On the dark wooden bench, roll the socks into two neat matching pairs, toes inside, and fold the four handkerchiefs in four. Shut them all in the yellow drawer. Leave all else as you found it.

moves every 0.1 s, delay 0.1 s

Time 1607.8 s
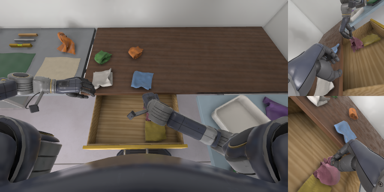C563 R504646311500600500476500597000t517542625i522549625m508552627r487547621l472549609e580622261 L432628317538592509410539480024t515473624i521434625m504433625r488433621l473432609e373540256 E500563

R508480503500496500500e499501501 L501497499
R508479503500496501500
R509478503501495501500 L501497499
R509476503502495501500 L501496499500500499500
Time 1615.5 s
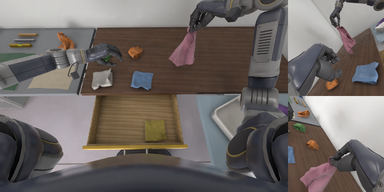C563 R549577370481595523438470573000t517542625i522549625m508552627r487547621l472549609e597592293 L466609355560577523428564473024t515473624i521434625m504433625r488433621l473432609e378555280 E500563

R488500502
R488499502
R489499502
R489499502
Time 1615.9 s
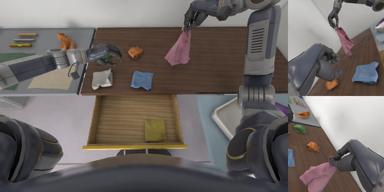C563 R544577372481595523438470573000t517542625i522549625m508552627r487547621l472549609e595592295 L466610355560577523428564473024t515473624i521434625m504433625r488433621l473432609e379555280 E500563

R490499502 L500499499500499500500
R491499501
R491499501
R493499501 L501499499
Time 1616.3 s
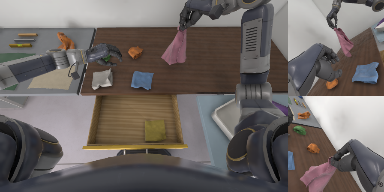C563 R540577373481595523438470573000t517542625i522549625m508552627r487547621l472549609e593591297 L466609355560577523429564472024t515473624i521434625m504433625r488433621l473432609e378555280 E500563

R495500500500500499500
hold
R499501499 L501500499
R502506498499500499500 L502500499500500501500
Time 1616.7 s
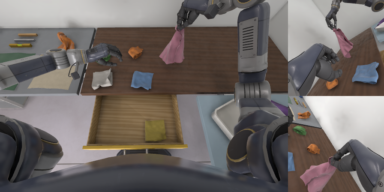C563 R538577373481596522438471573000t517542625i522549625m508552627r487547621l472549609e593591298 L466610355560577523429564472024t515473624i521434625m504433625r488433621l473432609e378555280 E500563

R505511498498500499500 L504499499500500502500
R508515498498500499500 L505499499500500503500
R510517497498500499500 L505499499499500502500
R511517496499500499500 L505499499499500502500
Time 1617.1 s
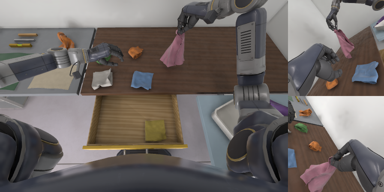C563 R541584373483597519438474574000t517542625i522549625m508552627r487547621l472549609e593594295 L468610355557579522427562471024t515473624i521434625m504433625r488433621l473432609e379553281 E500563

R511517496499500498500 L505499499
R511516497 L505499498500500501500
R512514497499500499500e504506491 L504500499500500501500
R513514496e505505490 L504501499499500501500
